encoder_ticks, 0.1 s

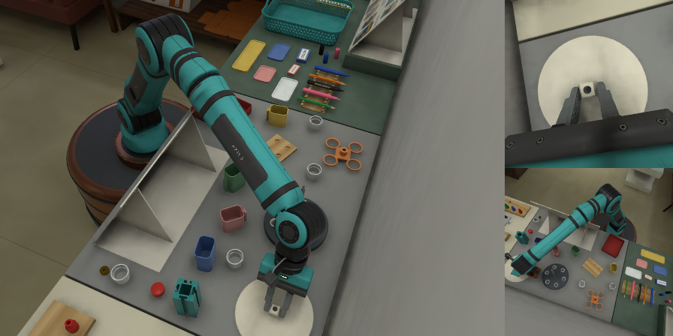R joints 18 30 78 -29 58 -109, 919 -376 21, 12 -47 -88, -97 -24 0, 27. Base. Camera 1049 -690 932, -35 52 -78, 81 58 3
2254,2390,2939,1723,2713,804,27,0,0,2048

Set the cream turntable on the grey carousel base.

2254,2390,2937,1724,2714,803,0,0,0,2048
